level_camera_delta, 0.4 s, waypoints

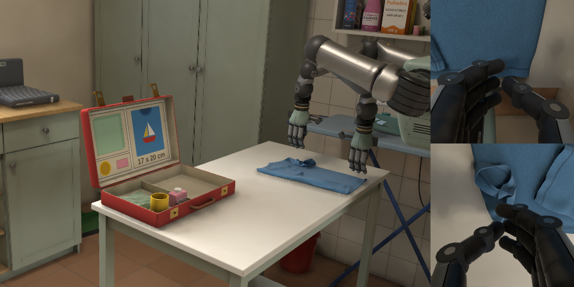R 376 566 1986, 2 100 5, -61 5 -79, 0, tips 0 -6 143, 23 2 146, 0 7 148, -23 1 146. L 588 599 1812, 5 100 8, 61 -9 79, 1, tips 0 8 144, 23 -6 146, 0 -10 147, -23 -6 146. Base. Camera 662, 2 28 96, 100 -6 0

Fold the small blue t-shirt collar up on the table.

R500500500t500499501i500501500m500495498r500501500 L513506523492500507535t500520501i500482500m500484500r500481500 B500500500
